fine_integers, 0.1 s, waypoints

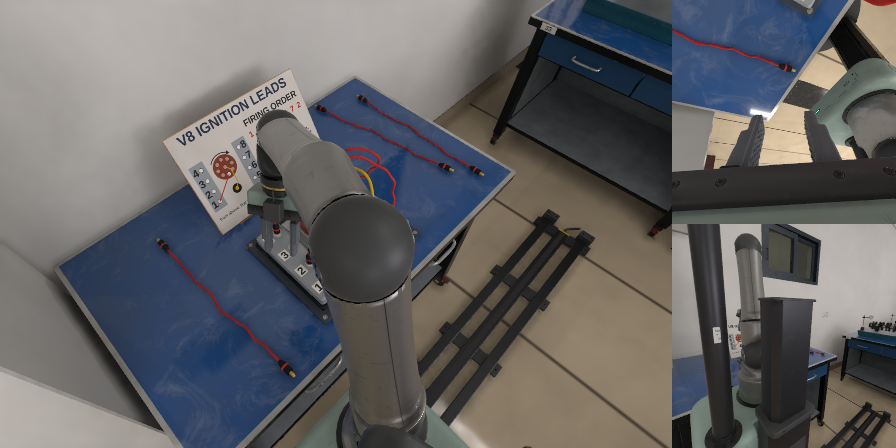R 390 -75 1100, -29 35 -89, -84 -54 6, 40. Base. Camera 25 131 1768, 41 -39 -82, -70 -72 0
39013,-7517,109992,-25344,14057,6567,4003,0,0,0

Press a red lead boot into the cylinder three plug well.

36833,-4017,104992,-26628,10092,8728,4803,-1,48,2
